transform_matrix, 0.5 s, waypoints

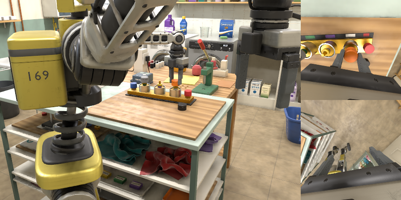R 342 -317 314, 0 0 -100, 0 -100 0, 110. L 509 449 111, 0 0 -100, 49 -87 0, 39. Base. Camera -26 -730 482, 31 89 -34, 95 -33 0
right matrix: 1.000 0.000 0.000 0.342 0.000 -1.000 0.000 -0.317 0.000 0.000 -1.000 0.314; gripper: 0.110
left matrix: 0.869 0.495 -0.002 0.509 0.495 -0.869 -0.002 0.449 -0.003 0.001 -1.000 0.111; gripper: 0.039
base: 0.000 0.000 0.000

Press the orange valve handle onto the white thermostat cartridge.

right matrix: 1.000 0.000 0.000 0.342 0.000 -1.000 0.000 -0.316 0.000 0.000 -1.000 0.315
left matrix: 0.867 0.498 0.000 0.508 0.498 -0.867 -0.004 0.449 -0.002 0.004 -1.000 0.104; gripper: 0.029
